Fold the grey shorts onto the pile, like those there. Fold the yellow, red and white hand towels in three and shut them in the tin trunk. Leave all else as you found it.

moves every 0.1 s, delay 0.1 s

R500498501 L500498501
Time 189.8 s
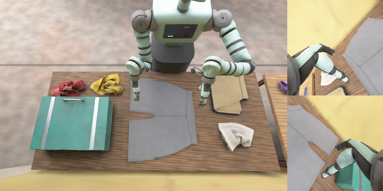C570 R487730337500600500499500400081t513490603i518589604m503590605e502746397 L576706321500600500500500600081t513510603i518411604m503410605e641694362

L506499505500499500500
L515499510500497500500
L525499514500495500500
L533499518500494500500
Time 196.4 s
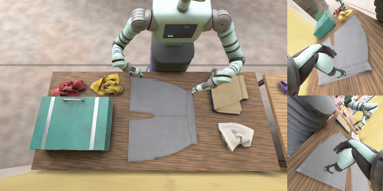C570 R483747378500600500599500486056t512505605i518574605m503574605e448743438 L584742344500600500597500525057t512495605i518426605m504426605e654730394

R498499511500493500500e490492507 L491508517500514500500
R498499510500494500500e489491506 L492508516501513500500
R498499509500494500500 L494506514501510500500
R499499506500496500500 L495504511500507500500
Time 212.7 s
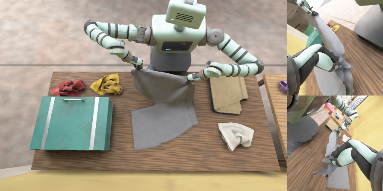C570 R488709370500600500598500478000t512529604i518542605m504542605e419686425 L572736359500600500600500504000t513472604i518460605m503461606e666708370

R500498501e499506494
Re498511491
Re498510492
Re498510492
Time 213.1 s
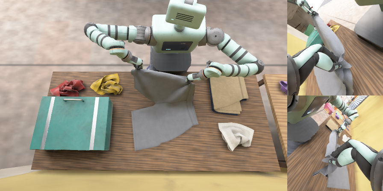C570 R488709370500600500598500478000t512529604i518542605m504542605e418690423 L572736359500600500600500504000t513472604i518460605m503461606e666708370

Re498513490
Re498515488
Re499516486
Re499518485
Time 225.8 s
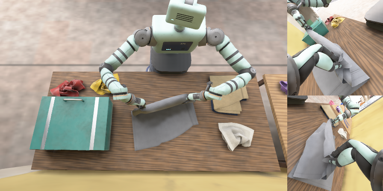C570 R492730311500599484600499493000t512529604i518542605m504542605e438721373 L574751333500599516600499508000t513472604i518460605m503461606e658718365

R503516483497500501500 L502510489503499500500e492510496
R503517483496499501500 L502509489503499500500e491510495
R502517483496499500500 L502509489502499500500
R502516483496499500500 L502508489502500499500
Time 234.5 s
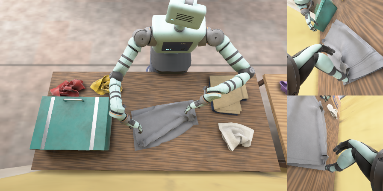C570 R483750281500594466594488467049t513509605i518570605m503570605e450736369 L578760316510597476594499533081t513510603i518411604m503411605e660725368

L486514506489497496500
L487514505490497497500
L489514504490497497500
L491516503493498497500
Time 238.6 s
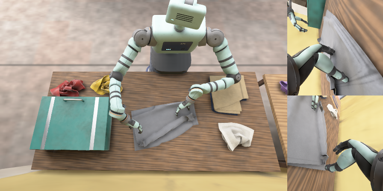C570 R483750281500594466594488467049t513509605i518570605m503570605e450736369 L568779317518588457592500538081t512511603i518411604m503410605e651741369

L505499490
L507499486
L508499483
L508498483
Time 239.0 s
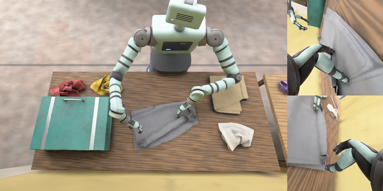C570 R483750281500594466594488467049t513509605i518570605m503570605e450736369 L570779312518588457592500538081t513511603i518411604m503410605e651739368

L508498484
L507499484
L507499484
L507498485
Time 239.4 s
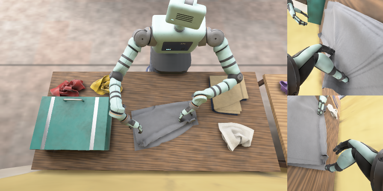C570 R483750281500594466594488467049t513509605i518570605m503570605e450736369 L574779304518588457592500538081t513511603i518411604m503410605e651737367

L507498486
L507499486
L507499486t501500500
L506498487
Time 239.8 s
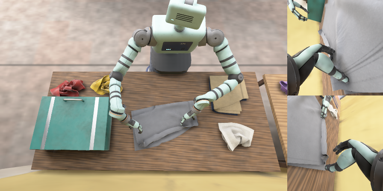C570 R483750281500594466594488467049t513509605i518570605m503570605e450736369 L576779297518588457592500538081t513511603i518411604m503410605e650735365

L506498488
L506499488
L506499488
L506498489
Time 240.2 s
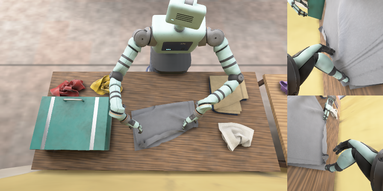C570 R483750281500594466594488467049t513509605i518570605m503570605e450736369 L579779291518588457592500539081t513511603i518411604m503410605e649733364

L505498490t499499500
L505499490t499500500
L505499490
L505498490
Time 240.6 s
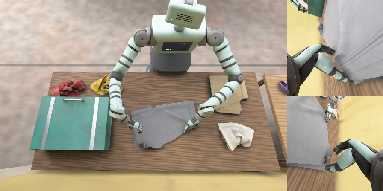C570 R483750281500594466594488467049t513509605i518570605m503570605e450736369 L581779286518588457592500538081t513510603i518411604m503410605e648733363

L504497491
L504493492
L504489493
L504485494
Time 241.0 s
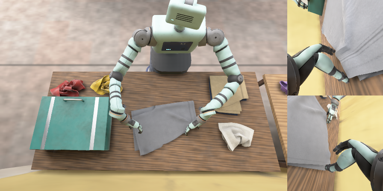C570 R483750281500594466594488467049t513509605i518570605m503570605e450736369 L583777281518588457592500538081t513511603i518411604m503410605e647730361

L503484495
L502487496
L502490498
L501494500
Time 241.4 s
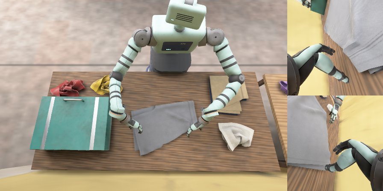C570 R483750281500594466594488467049t513509605i518570605m503570605e450736369 L584772279518588457592500538081t513511603i518411604m503410605e647727359

hold
hold
hold
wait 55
R506498500500498500500t500498500i500502500m500502500 L495494507502501500500t500498501i500502501m500502500
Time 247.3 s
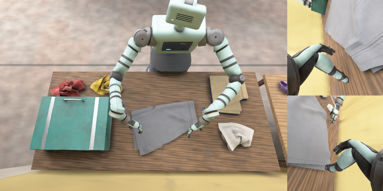C570 R483750281500594466594488467049t513509605i518570605m503570605e450736369 L584771279518588457592500539081t513511603i518411604m503410605e647727359

R512498499500496501500t500492500i500507500m500508500 L488490513503502501500
R517499499500495501500t500487500i500512500m500513500 L482488518505503501500
R520501499499495501500t500485499i500512501m500515500 L478487521506504502500
R522502498499494501500m500511500 L477488522506504502500
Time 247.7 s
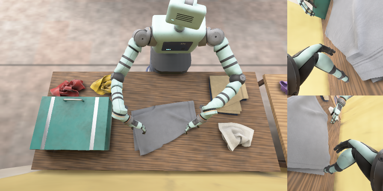C570 R490751280501594466596489474072t513497605i518582605m503582606e454736366 L577767286515591462594499534081t513509604i518413605m503412605e646725358

R522502498500493501500i500505499 L477490522506504502500
R523504498500493502500 L476491522507504502500
R523504498500494502500 L476492521507504503500
R523505499500494501500 L476494520507504503500
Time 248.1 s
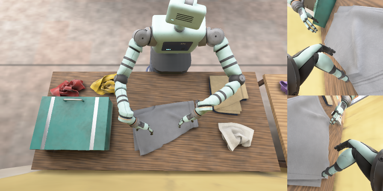C570 R500753279502594466598492484081t513492604i518584606m503587605e460736362 L566764295510595471596499529081t513509604i518413605m503412605e643723356

R523505499499494501500 L475495520506505502500
R522506498499494501500 L475496520506504502500
R523506498500493501500 L475497519507504502500
R524506498500493502500 L474497518507504502500
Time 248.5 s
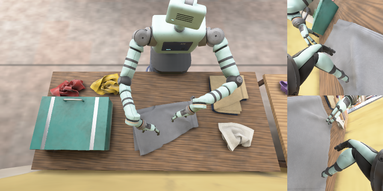C570 R510756277504594466600493494081t513492604i518583606m503587605e467735358 L555763304506598480597499522081t513509604i518413605m503412605e638723354

R525507498501494502500 L473498518506504502500
R528508498502495502500 L470501519506503502500
R530509498502495502500 L467504520506502501500
R531511498502494502500 L466506520506503501500
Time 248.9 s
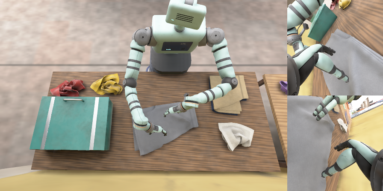C570 R522761275504595469600496502081t513492604i518583606m503587605e477733354 L541764312503599489598499518081t513509604i518413605m503412605e629724351

R529513498502494502500 L467507518506503501500
R525515498502494502500 L473509515506502501500
R519516499502495502500 L480512511506502502500
R511518501502497502500 L489515507504502501500
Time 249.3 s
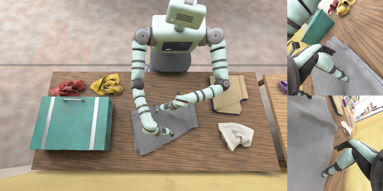C570 R533768274504596473599499511081t513492604i518583606m503587605e490728351 L529769319501600498599499514081t513509604i518413605m503412605e619727350

R504519502501498502500 L497518504502501501500
R501518503 L500518502
R500514503 L500515501
R499507503 L500508501
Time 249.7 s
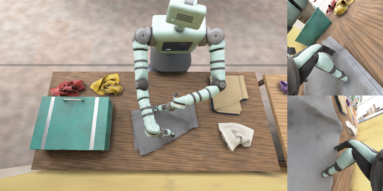C570 R534777274503597474599500513081t513492604i518583606m503587605e495727350 L528777319500600500599500513081t513509604i518413605m503412605e617732351

hold
hold
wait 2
R500498503
hold
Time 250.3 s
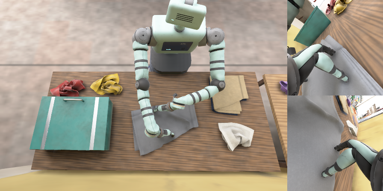C570 R534778274503597474599500513081t513492604i518583606m503587605e495726350 L528778319500600500599500513081t513509604i518413605m503412605e617732352

R500498503 L501499501
R500499503 L501500501
R500501503 L500501501
R500501503 L500501501
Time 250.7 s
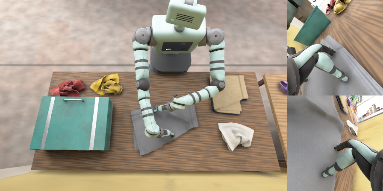C570 R534779273503597474599500513081t513492604i518583606m503587605e496725350 L528778319500600500599500513081t513509604i518413605m503412605e617732352

R500501503i500504499 L500501501
R500501503i500505499 L500501501
R500501504500500500500
Ri500504499 L500501501
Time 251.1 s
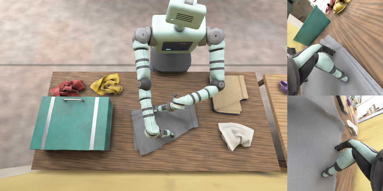C570 R534779273504597474599500513081t513492604i517586605m503587605e499722349 L528779319500600500599500513081t513509604i518413605m503412605e617733352

R500501504
Ri501504499 L500501501
hold
Lt500499500
Rt501500500 Li500499500
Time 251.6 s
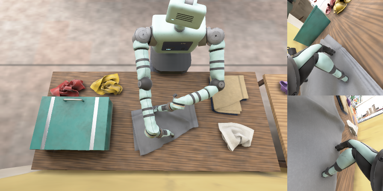C570 R534779273504597474599500513081t512491604i517588605m503588605e499722349 L528779320500600500599500513081t513509604i518413605m503412605e617733352

hold
Lm501500500
hold
Ri502502500
Rt501500500 Lt500499500
Rt501501500 L501501501
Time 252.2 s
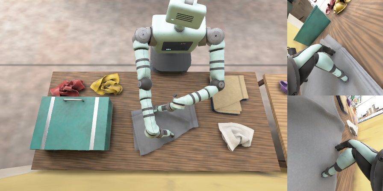C570 R534779273504597474599500513081t513491603i517588604m503588605e499722349 L528779319500600500599500513081t513509603i518413605m503412605e617733352

Rt500509502i501494501m500495500 Lt500495501i500504500m500506500
Rt500509501i500492501 Li500504500
Li500503500
Ri500493501m500495500 Lm500506501
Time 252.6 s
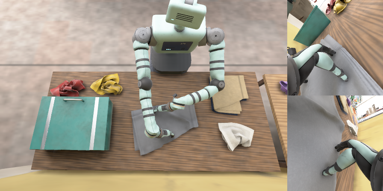C570 R534779273504597474599500513073t512497604i517584605m503583605e499722349 L528779320499600500599501513076t513506604i518418606m503416605e617733352

Rt501506500i501492501m500495500 L500502500i500500499m500506501
Rt501506500m500495500 Lt500500501i500499499
Rt501507501i501493501m500495500 Lt500503499i500495498m500505500
R499501503t500507501i500493501m500495500 Lt500502499m500505500
Rt500507500m500495500
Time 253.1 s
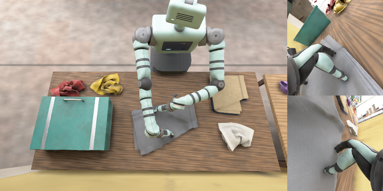C570 R534779273504597474599500513065t512502604i517581605m503577605e499722349 L528779319499600500599501513076t512507604i518418606m503419605e617733352

Rt500505500m500495500 Lm500505500
Rt501504500m500495500 Lm500506500
Rt501505500m500495500
Rm500495500
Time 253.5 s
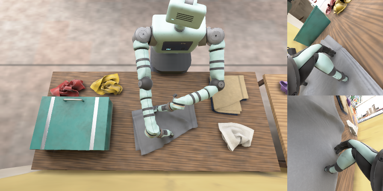C570 R534779273504597474599500513059t512505604i517580605m503572605e500722349 L528779319499600500599501513077t512508604i518418606m503421605e617733352

Ri501499500m500495500 Lm500506501
Rt501505500m500495500
Rt501505500m500495500
Rt501505500m500495500 Lt500490502i500499500m500502500
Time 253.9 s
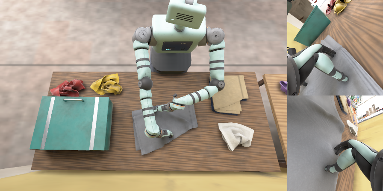C570 R534779273504597474599500513055t512506604i517581605m503566605e500721349 L528779319499600500599501513076t512508604i517418606m503422605e617733352

Rt501505500m500495500 Lt501476503i500508502m500507500
Rt501505500m500494500 Lt502462500i500518502m500512499
Rt501505500m500494500 Lt502462497i499521502m500513499
Rt501505500m500494499 L501503501t502469494i499518500m500511498
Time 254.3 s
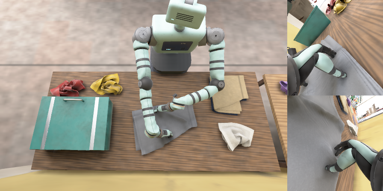C570 R534779273504597474599500513050t512508604i517581605m503561606e500721349 L528779319500600500599500513048t512488606i517426608m503429605e617733352

Rt501505500m500494499 Lt504472488i500522494m500517497
Rm500494500 Lt503481490i500523492m500516497
Rt501505500 Lt502482490i500525490m501518497
Rm500495500 Lt502485493m501516497
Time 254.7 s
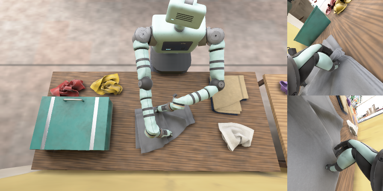C570 R534779273504597474599500513044t512511604i517581605m503555605e500721349 L528779319499600500599501513007t514463599i517444604m503444603e617733352

Rt501505500m500494500
Lt502484492m500513497
Rt501504500m500494499 Lt502482491i500516494m500513496
Rt501504500m500493499 Lm500513496
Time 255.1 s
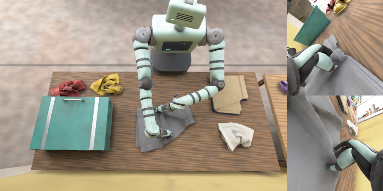C570 R534779273504597474599500513040t512513604i518581605m503551606e500721349 L528779319500600500599500513003t514463600i516446603m504448604e617733352

Rt501504500 Li501517494m501514495
Rt500505500m500493499 Lt503481490m501514495
Rm501499499 Lt503480490i501518493m501515494
Rt500505500
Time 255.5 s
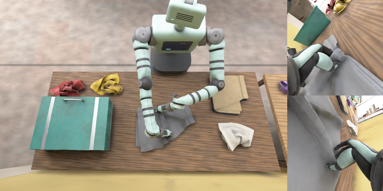C570 R534779273504597474599500513036t512515605i517579605m503547606e500721349 L528779319500600500599500513003t515463600i518447604m505449605e617733352

Rt501505500 Lm499515494
Rt500506500
hold
Rt500506499 Lt502479489i498518492
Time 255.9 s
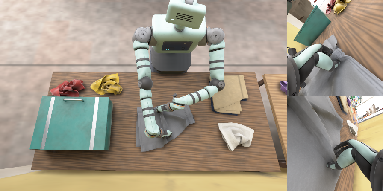C570 R534779273504597474599500513035t512517605i518580605m504549606e500721349 L528779319500600500599500513003t515463600i518447604m503450606e617733352

Rt501506499
hold
Rt501501499i500498500 Li501519493
Rt501513497i500489501m500494497
Rt503526492i500481500m500490495 Lm501515493
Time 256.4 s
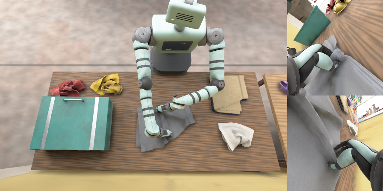C570 R534779273504597474599500513033t512518604i518579605m504549606e500721349 L528779319500600500599500513002t514463601i516447604m503450606e617733352

Rt504534486i500474498m500488493 Lt502478488i500519492
Rt504529487i500477498m501489495 Lm502515493
Rt503524488i500481496m501487495 Li500520492
Rt502523489i500486497m501486495
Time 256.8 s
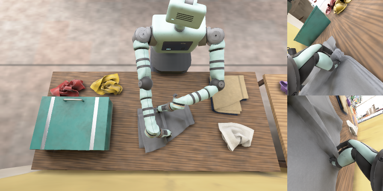C570 R534779273504596474599499513008t515533601i517561605m504546604e500721349 L528779320500600500599500513002t514463601i516447604m500452605e617733352

Rt501525488i500487497m499484495
Rt501526487i500487497m500484494 Lt503477488
Rt502528486i500487496m500483493
Rt502529485i500487496m501482492 Li502520491m504515493
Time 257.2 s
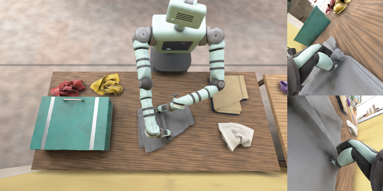C570 R534779273504596474599500513006t516532603i518557604m503544606e500721349 L528779320500600500599500513001t514463601i515447605m500452606e617733352

Ri499487496
Rt502530484
Lt501477487
Rt502530483i500488496
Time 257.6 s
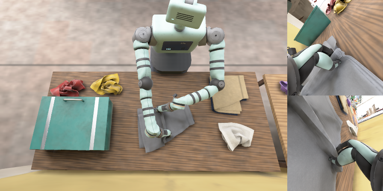C570 R534779273504596474599500513002t516534603i517555603m503542607e500721349 L528779319500600500599500513002t517463601i520447605m506451606e617733352

hold
hold
hold
hold
Rt502530483
hold
hold
hold
Rm502483490
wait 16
R498497503 L500497502
R498489503 L501489502501501499500
R498479504500501500500e481508502 L500479502m498516492
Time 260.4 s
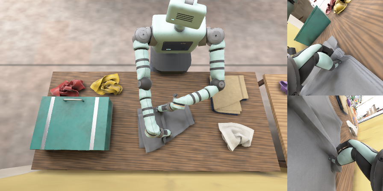C570 R534777273503597474599500513001t517535603i517555603m503543607e496725349 L528777319500600500599500513002t517463601i520447605m506451607e617732351

R499472506e482503501 L501472503500501500500t500476487
R500470508500501500500 L502470503500501500500
R501470508 L502471503
R501471507500502500500 L502471502500501500500
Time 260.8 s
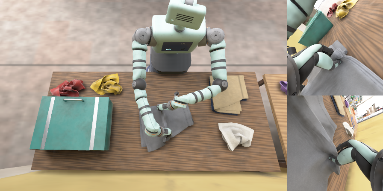C570 R534765275503597474599501512000t518536603i517555603m503543607e489726350 L529765320501600500599499512002t518464602i521448605m508451607e618725349

R501473507t500528484 L503473502500502500500i496520491
R502472508501501500500i500487496 L505473504
R504472508501502500500 L506472505500501500500
R505473508500502500500 L507473506500502500500
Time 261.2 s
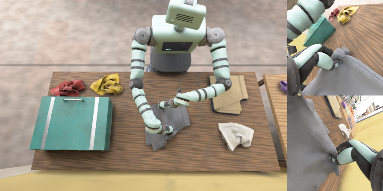C570 R535753277502597475600501509000t518536603i517555604m503543607e485724350 L530753321501600500600499509001t518464602i518448605m508452607e621718348

R506473509t500528483 L507473508
R506473510500501499500 L508473509500502500500i499520491
R507473510500502499500 L510473509
R509474510500502500500 L510474510501501500500
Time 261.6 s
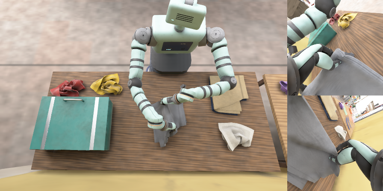C570 R537742281502597474600500507000t518537603i517555604m503543607e483722349 L534742324501600500600499507001t518464602i518448605m508452607e625711347

R509474510 L511475511501502500500
R509476510500501500500 L512476512
R509478510 L510478511500501500500
R507482509500501500500 L508482509
